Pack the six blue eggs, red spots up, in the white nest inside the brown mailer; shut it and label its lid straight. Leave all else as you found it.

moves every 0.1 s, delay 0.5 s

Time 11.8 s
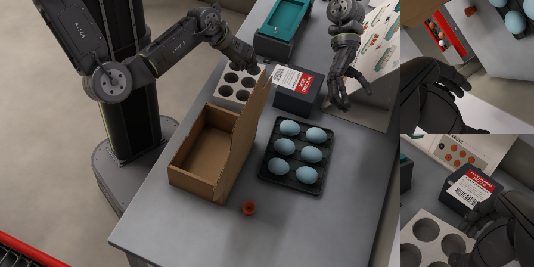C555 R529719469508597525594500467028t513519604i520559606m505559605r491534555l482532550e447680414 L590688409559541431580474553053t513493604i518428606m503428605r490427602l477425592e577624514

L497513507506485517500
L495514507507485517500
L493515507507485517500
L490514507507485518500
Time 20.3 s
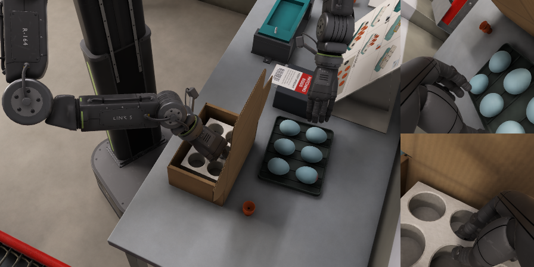C555 R511733401513597522586501448007t512526605i520544606m505548605r492535547l482535543e412671392 L572710420513599495534500594053t513493604i518428606m503428605r490427602l477425592e576620501

R479500479t503508498i499499499m500499500r499501500 L489504491499499498500e497497483
R480500470i499499499r500501501e492491494 L478509481499499496500e495506477
R480499463t503509498i500499499r500500501l501499501e490482489 L466514470498500494500e494527477
R481499462i500499499m500497499r500500501e492480488 L459517462497499493500e492543479
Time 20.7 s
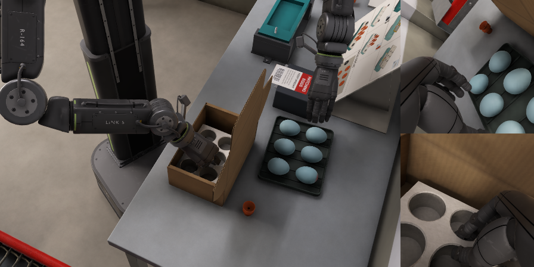C555 R504736399513597522585500448007t512526605i520544606m505548605r492535547l482535543e406670392 L572710420513599495534500594053t513493604i518428606m503428605r490427602l477425592e576620501

R480499461 L458518459496498492500
R481499463 L459518460496498491500
R483499467 L463515465496499492500
R486498473t502510496i500498498 L470513472497499494500
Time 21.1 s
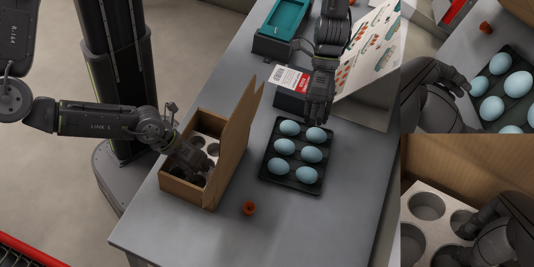C555 R497736392513597522586500448007t513526605i519544606m505549606r492536548l482535543e401665390 L568712416516599495534500594053t513493604i518428606m503428605r490427602l477425592e575622495

R491499483t502509498i500498499 L481507483
Ri500498499
Rt502508498i499499499 L498500500499500499500
Rt502509497i499499499r500500501
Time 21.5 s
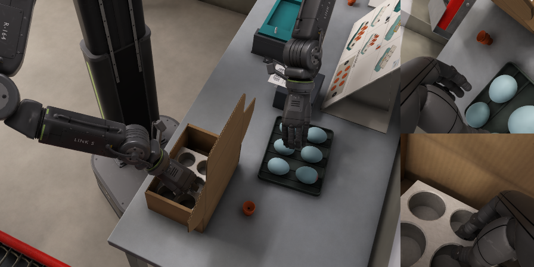C555 R491736378513597522586500448007t513527605i520544606m505549606r492536548l482534544e398658386 L554719402525597492533499595053t513493604i518428606m503428605r490427602l477425592e570637486

hold
hold
hold
hold
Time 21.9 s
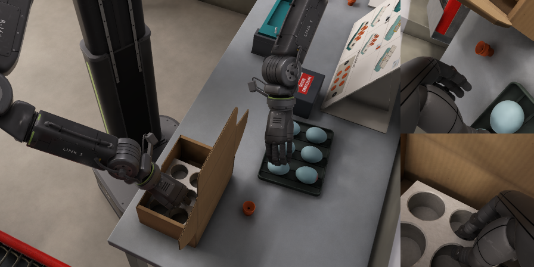C555 R488736372513597522585500448007t513526605i520544606m505549606r492536548l482534544e398656384 L548721396529595491532500595053t513493604i518428606m503428605r490427602l477425592e567642482

R500499502
R501499503 L501500501
hold
hold
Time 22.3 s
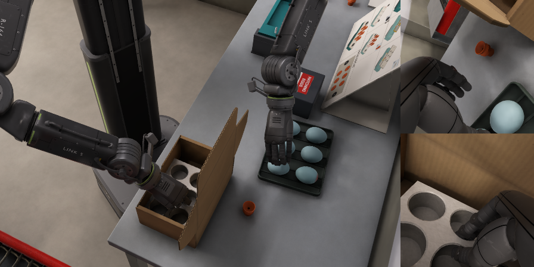C555 R488736372513597522585500448007t513527604i519544606m505549606r492535549l482534544e398656384 L548721396529595490532500595053t513493604i518428606m503428605r490427602l477425592e567642483

hold
R506500503t503510497i500498498 L501507501
R511500505t502508498i501501500 L502515501
R514502506t501503500i500499500m500499500 L503522501
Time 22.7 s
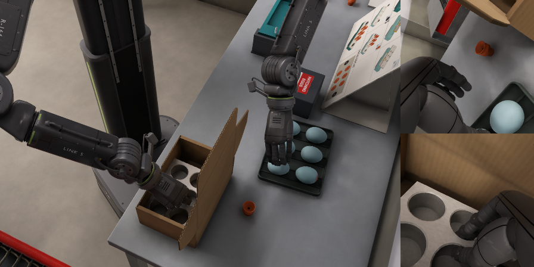C555 R488736372513597522585500448007t513527604i519544606m505549606r492536549l482534544e398656385 L549721396529595490532500595053t513493604i518428606m503428605r490427602l477425592e567642483

R513502506t500499500i500501500m500501500 L503524501
R508502504t500499500i499501500m500502500 L503524501
R504500503t500498500i500502501m500502500 L503523500t500497500i500502500m500503500r500503500l500502500
Rt500498500i500504501m500503500 L502521500t500495500i500507500m500505500r500505500l500507500
Rt500495499i500509500m500505499r500500501l500500501 L502520501t500495500i500504500m500505500r500505500
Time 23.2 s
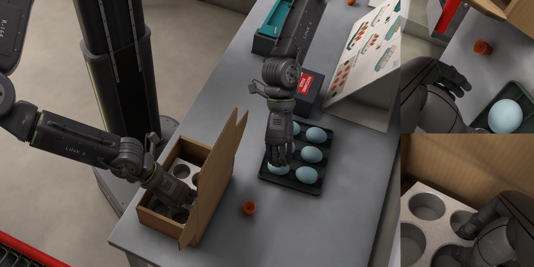C555 R491736373513597522585500448007t513527604i520545606m505549606r492536549l482534544e401658385 L549725396529595490532500595053t513493604i518428606m503428605r490427602l477425592e566645482

Rt500493499i499514499m500508499r500498503l500499502 L501513501t500495500i500504500m500505500r500505500l499503500
Rt500496500i500512499r500499504l500498503 Lt500496500i500504500m500505500r500505500l499503500
Rt500499500i501507499m500504500r500499504l500499504 Lt500499500i500501500m500501500
Rt500502500r500500503 Lt500495500i500503500m500500499r500504500l500505500
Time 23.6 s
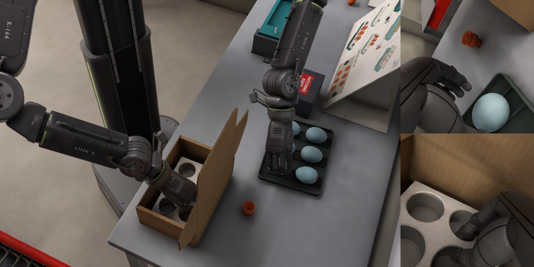C555 R494737374513597522585500448011t512524605i519545606m505550606r492536549l482534544e402659385 L551733395529595490532500595051t513492604i518429606m503429605r490429602l477427592e564650481

Rl500501502 Lt501490499i500504499m500501499r500503500
R500497501r500500502l500500501 Lt501488498i500506499
R500483501r500500501l500500501 Lm500502500
R499466501t500497500i500503500m500503500 L500497501t501488498i500508499m500504500r500503500l500503500
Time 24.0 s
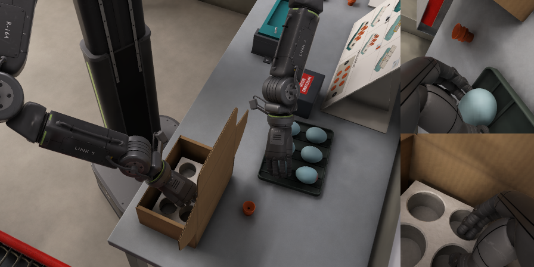C555 R494737374513597522585500448027t512518604i519558606m505558605r492534552l482533547e402659385 L551738395529595490532500595041t513488605i518434606m503435605r490435602l477433592e562652480

R497451503499499499500t500491500i500509500m500509500e485476491 L499482501e506486498
R493447505497498498500t500486500i500514500m500514500e480474492 L499464502
R490456508492494494500 L498448509500501503500m500504499
R487469510488492491500 L496441519500502506500
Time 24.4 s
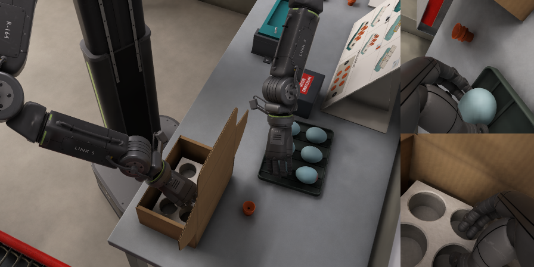C555 R494737374513597522585500448025t512520604i520558605m505558605r492534555l482533549e402658385 L551738395529595490532500595039t513486604i518435605m503435605r490438602l477437592e562652480

R485478512485489489500 L494440531499503509500
R483481512484489488500 L491442539499504512500
R482482513484488487500 L488445543499504514500
R482482513484488487500 L485446543500504516500e514458543
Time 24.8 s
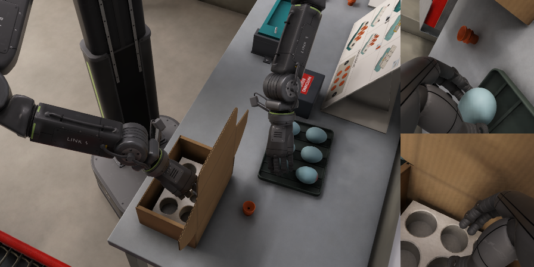C555 R492721375514597520586498449045t512511604i520569605m505569605r492534555l482533550e395650383 L551730395529595490532500595038t513485604i518435605m503435605r490441602l477440592e566645482

R482482512483488487500 L480447542500503517500e510459540
R481482512483488487500 L474448538501502519500
R481482512483489487500 L464452530501500521500
R481482512484489487500 L455458521502498523500t500490498
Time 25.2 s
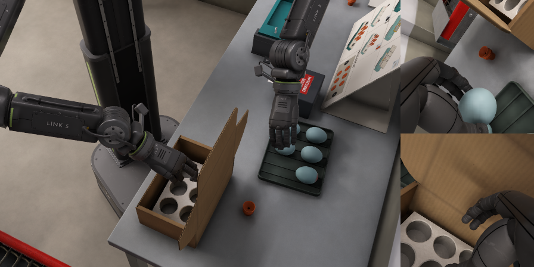C555 R488713377526597505590478462054t512506604i520573605m505573605r492534555l482533550e383649386 L549710405519597488535505593038t513486604i518435605m503436605r490441602l477440592e574631496

R482482512484489487500 L446469508503494523500
R481483511484488488500 L440481495504492521500
R481484511483488488500 L438495481504490519500
R481484510483488487500 L439505472503489516500
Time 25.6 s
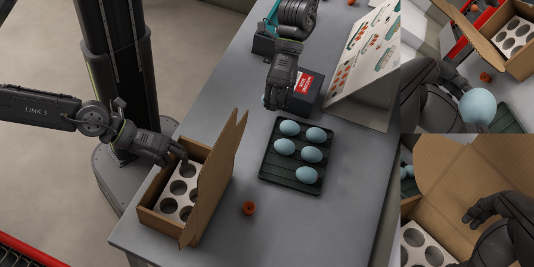C555 R482706381541591491589458481054t512506604i520573605m505573605r492534555l482533550e372649393 L541692419498599487536513592038t513486604i518435605m503436605r490441602l477440592e577619510

R481484510483489487500 L442513467502488514500t501489499i499507499
R481485509484490488500 L445517464501487512500e481553451
R484487508487492490500 L448521461500487511500e474554451
R488490507490494492500 L450524460500487509500e468553453
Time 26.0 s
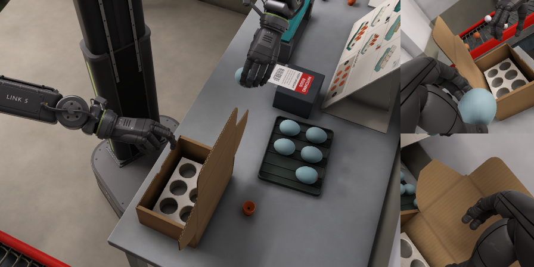C555 R476699384556581481583444503054t512506604i520573605m505573605r492534555l482533550e362652403 L522682421474596489526518595038t512486604i518435605m503436605r490441602l477440592e576622506

R493494504494496495500 L452526458500487508500t502490498i500506499e462552456
L455527459500488506500t501491499e457548460
L460524464500489505500t501492499m500503500e459541467
L468520471500491504500t501491499e464532475
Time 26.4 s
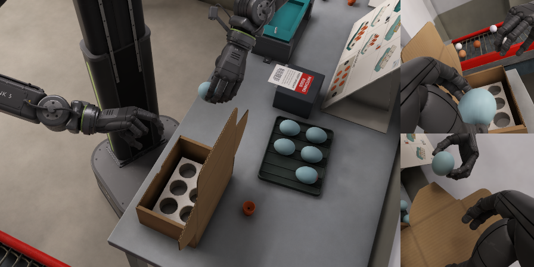C555 R470693387570567474572435525054t512506604i520573605m505573605r492534555l482533550e356656415 L502686409460591488509517598038t512486604i517435605m503436605r490441602l477440592e571638489

L480512483t501490498m500503499e477520486
L491506493499497501500e488509494
Lt500491499e496503499
hold
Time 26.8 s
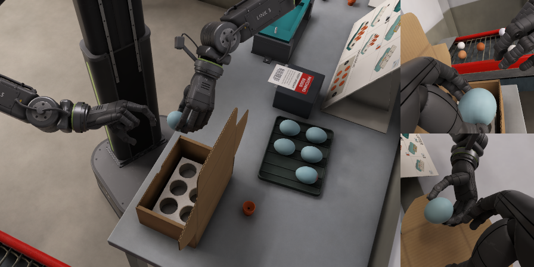C555 R468691388574561473567433533054t512506604i520573605m505573605r492534555l482533550e355657418 L485695394454587482493516598038t513486604i518435605m503436605r490441602l477440592e558655475

Lt500488498i500507499
hold
Lt501487498i500508499m501504499
R504503501
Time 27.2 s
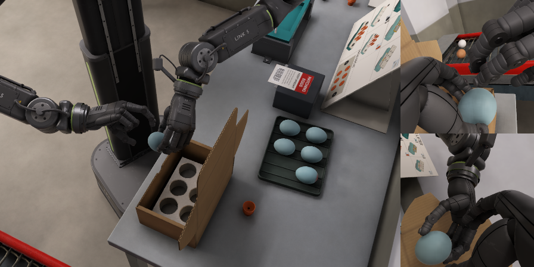C555 R468691388575561473567433533054t512506604i520573605m505573605r492534555l482533550e355657418 L478699388453586479486516598038t513486604i518435605m503436605r490441602l477440592e552659471

R511510501501499501500
R516516501
R518518500501499502500
R516517501t500506500i500495500m500495500
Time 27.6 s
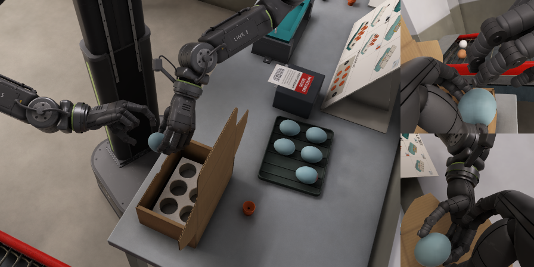C555 R468691388575561473567433533054t512506604i520573605m505573605r492534555l482533550e355657418 L478700388453586479486516598038t512486604i518435605m503436605r490441602l477440592e551660471

R514514501
R510510502t500506500i500495500m500495500
R505505502t500505500i500495500m500495500 Lt502489498i499507499
Rt501500500i500495500m500495500
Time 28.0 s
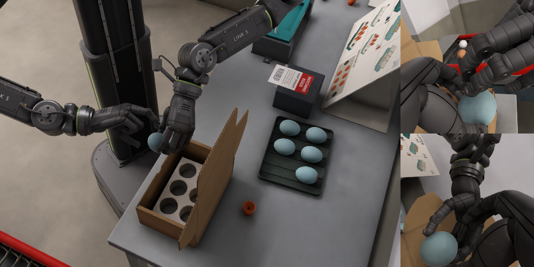C555 R472695388574562475567433533054t512506604i520573605m505573605r492534555l482533550e359661416 L478700388453586479486516598038t512486604i518435605m504436605r490441602l477440592e552660471

Rt501504500i500499500m500499500
Rt501508500i500498500m500499500r500500498l501500498
R501499501t501513499i499497499m500498499 Lt502487498i500508499
Rt501512499r500500497
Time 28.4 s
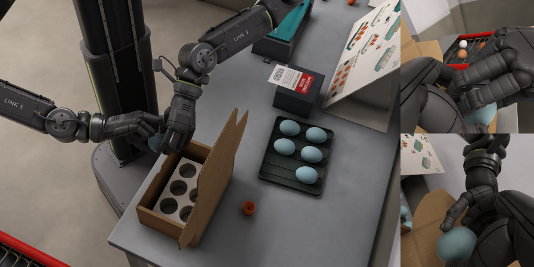C555 R476700388574563475567434533045t512510604i520568605m505568605r492534555l482533550e363665414 L479700388453586479486516598038t512486604i518435605m504436605r490441602l477440592e552660471

Rt501514498i500494499m500494499l501500498
Rr500500498 Lt501493500i500504500m500502500
Rr500500498l500500498 Lt500501500i499500500m500501500
Rm500496499r500500498l500500498 Li500499500m500499500r500499500l500499500
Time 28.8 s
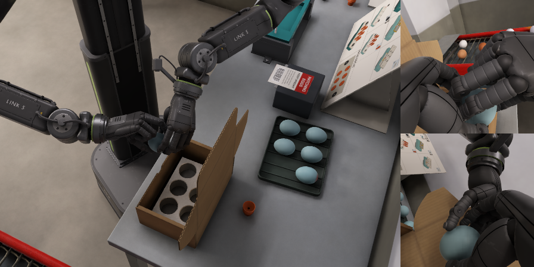C555 R476700388574563475568434533040t512512604i520564605m505565605r492534554l482533549e363665414 L478700388453586479486516598038t513486604i517435605m504436604r490441602l477440592e552660471

Rr500500498 Lt500501500i500498500m500498500r500498500l500498500
Rr500500498l500501498 Lt500502500i500498500m500497500r500497500l500497500
Lt500503500i500497500m500497500r500496500l500496500
Rm500495499r500501498 Lt500506500i500495500m500494500r500490500l500489500
Lt500505500r500489500l501491500
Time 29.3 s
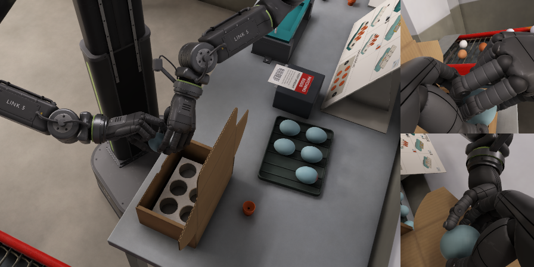C555 R476700388574563475568434533038t513513605i520563605m505564605r492534551l482533545e363665414 L478699388453586479486516598041t513488604i517434605m504435605r490441602l477439592e552660471

Lt500503500
Ll500497499
R497495500r499501499l500501499 L508497505
R491488496500499502500 L522494511498499499500m500500501
R493487491500498507500 L535485520496498498500l500499500
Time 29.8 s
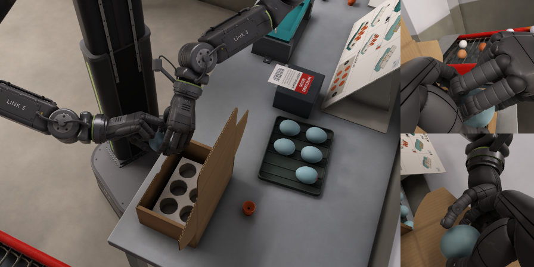C555 R477700388574563475567434533038t513513604i520563605m505564605r492535548l482534544e363665414 L478700388453586479486516598051t512493604i517429605m504429605r490431602l477429592e551660471

R503494486499496513500 L541474529494497496500
R514503480498494518500 L543466536492496493500e533483542
R519510474497494521500e531468447 L544464538492496492500e532479545
R521513470497494523500e538470451 L547466537492496490500e530475547
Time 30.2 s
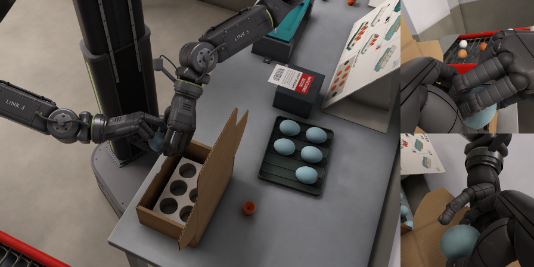C555 R475699387574563475568434533038t513513604i520563605m505564605r491535548l482535543e362663414 L481699389453586478486517598053t512494604i518428605m504428605r490428602l477426591e553659473

R522514470498494523500e543475456 L550471534493496489500e526473549
R523513470498494523500 L554477530495497486500e522471548
R523514471498494523500 L558486525498499483500e519468545
R524514471497494523500 L560497517500501480500e514469536
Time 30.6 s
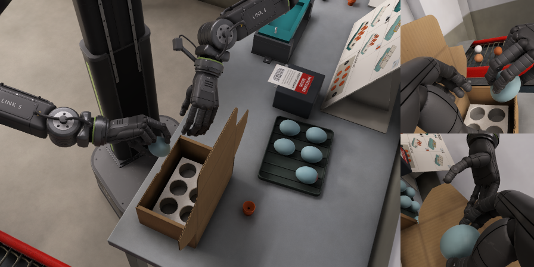C555 R478699381562575478576448539038t513513604i520564605m505564605r491535547l482535543e367652399 L496689399460586469483526595053t512494604i518428605m504428606r490428602l477426592e564654487

R523516473497494523500 L559508508503503479500
R520520477497495519500 L556518498505505478500
R516527482498497514500 L553525491507506479500
R510533488499498508500 L548532486508507479500
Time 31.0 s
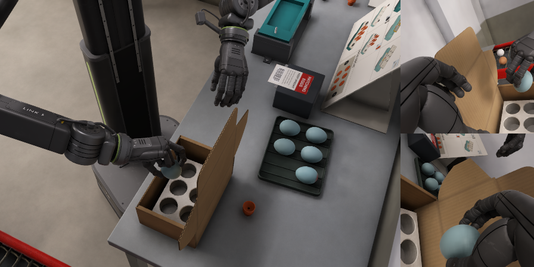C555 R486705370542589480584471546038t513513604i520564605m505564605r491535547l482535543e383645385 L515681409476589462485535592053t512494604i518428605m504428606r490428602l477426592e572645504

R504537495 L544537482508508480500
R500530499499500501500 L540541478509509480500
R499518502 L537543475509510480500e495497462
L534545473509510481500e491500454
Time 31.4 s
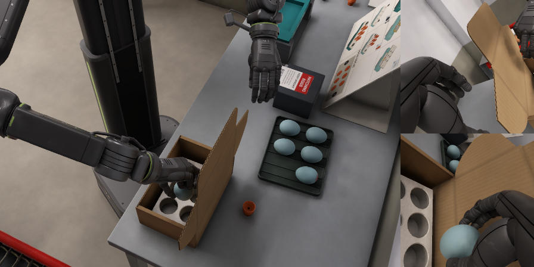C555 R492713361521596479585493552038t513513604i520564605m505564605r491535547l482535543e400644379 L535686410497594467498533594053t512494604i518428605m504428606r490428602l477426592e575637510

L532548472509511481500e487501449
L530548472509511482500
L527547474509510484500
L522543479506507488500
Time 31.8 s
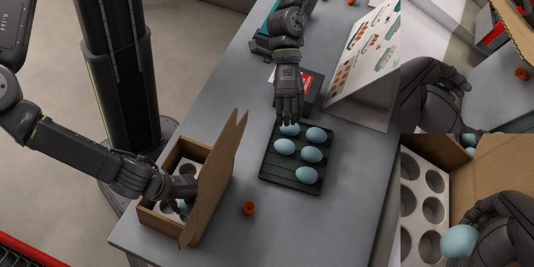C555 R494724360518596479585496552038t513513604i520564605m505564605r491535547l482535543e406650380 L551700403517596477515521597053t512494604i518428605m504428606r490428602l477426592e574636501

R499499501 L517540486503504493500
L511531493
L505518499
L501507501
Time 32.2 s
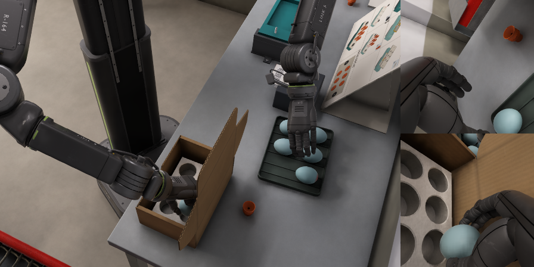C555 R494724360518596479585496552038t513513604i520564605m505564605r491535547l482535543e406650380 L563717394534593484531505595053t512494604i518428605m504428606r490428602l477426592e569636484

hold
hold
hold
R500506502 L500509501
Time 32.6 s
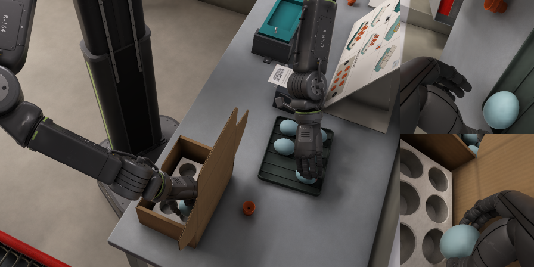C555 R494724360518596479585496552038t513513604i520564605m505564605r491535547l482535543e405650380 L569728389539591486534500594053t512494604i518428605m504428606r490428602l477426592e564642476

R500512502 L501518500500499500500t500497500i500502500m500503500r500503500l500503500
R500515503 L502524500500498500500t500495500i500505500m500505500r500505500l500505500
R500515502t501509499i499496500m500496499 L502523499500497499500t500495500m500505500l500505500
R500513502t500503500i500499500m500499500 L501515500t500495500i500505500m500505500r500505500l500505500
R499512501t500499500i500501500m500501500 Lt500496500i500504500m500505500r500505500l500504500
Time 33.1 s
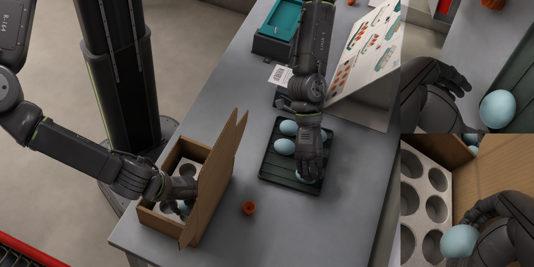C555 R494724360518596479585496552038t513513604i520564605m505564605r491535547l482535543e406650380 L569729389539591485534500594053t512494604i518428605m504428606r490428602l477426592e564643476

Rt500499500m500501500 Lt500496500
R499503502t500498500i500502500m500502500 L499500502m500500499r500505500l500505500
Rt500498500i500502500m500503500 Lt501492499i500504499m500500499
Rt500496500i500504500m500504500r500500501l500500501 Lt501489498i500506499m500501499
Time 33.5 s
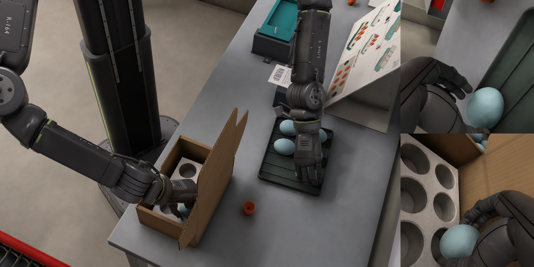C555 R494730360518596479585496552038t513513604i520564605m506564605r491535547l482535543e407654382 L569737389540591487532500595044t512489604i517433605m504433606r490432602l477431592e560649474

Rt500497500i500504500r500499504l501498502
R500497501m500502500r500499503l500498504 L499497501t501489498i500508499m500504500r500503500l500502500
R500483501r500499506l500499503 L499482501t502489499i500509499
R500467502t500498500i499502500m500503500l500500502 L499466503l500502500
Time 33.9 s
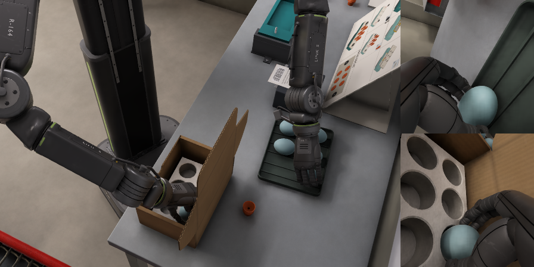C555 R494732360518596479585496552042t513511605i521566605m506566605r491535547l482535543e408655382 L570738389540591487531500595040t512487605i517435606m504436605r490438602l477436592e560650474

R500453506500499501500i499503500l500500501 L494453510498503500500
R501449514500497502500t500498500r500500502l500500501 L488450520495506499500t501490498i499507499m500502499
R503458530501492506500l500500501 L479455533492511498500t500492499i499506500
R506470546502487509500l501500501 L473461543488515497500t500494499i500505499m500501499
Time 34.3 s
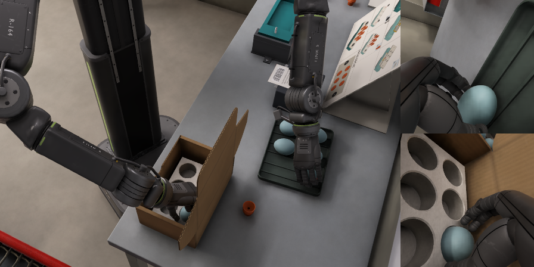C555 R494732360518596479585496552049t512508605i521570605m506570605r491534551l482533546e408654382 L570738389540591487531500595037t512486604i518435605m504437605r490440602l477439592e560649474

R508480557504484512500l501500501 L468467549486518497500t500495500m500501500e518500566
R508484562506484512500l501500501 L466470550485519497500i500505499
R508485563510485512500l500500501 L463473549486519497500t500493499i499506499
R508485562513487511500l500500502 L461476548486519497500t500491499
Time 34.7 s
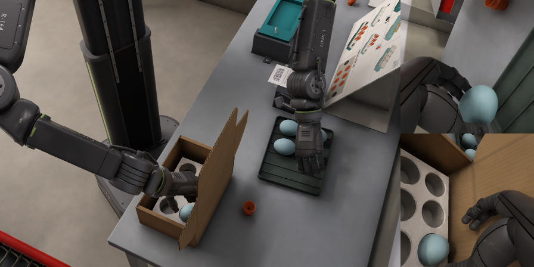C555 R494717363517596479584497554053t512507605i520572605m506572605r491534555l481533547e403644378 L567723392541590482535503594037t513486604i518435605m504437605r490442602l477440592e569641485

R507485560516488510500 L460479546486519497500t500490499i500506500m500502500r500501500l500501500
R507486557518490508500 L460482544486519497500t501491499
R507487552520491505500 L458485542486519498500t501492499
R506488546522493503500 L456488540486520498500t501494499i500505499
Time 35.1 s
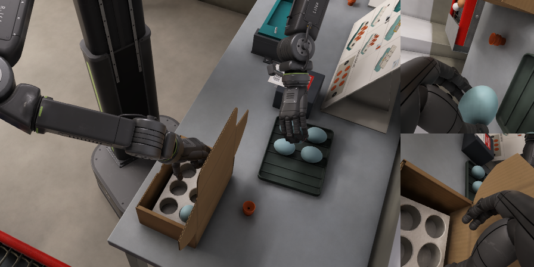C555 R496710382507599485573505568054t512506605i520573605m506572605r491534555l482533549e409640377 L556711407538583460554515583038t513487605i518435605m504437605r490442602l477440592e574641509

R505489540523495501500 L454492538486520498500t500496499
R504491535523496500500 L453495536486520498500t500497499i499504499m500501499
R503492532522497499500 L451500534486520498500
R503493529522497498500 L450504532486519498500t500493500i499504500
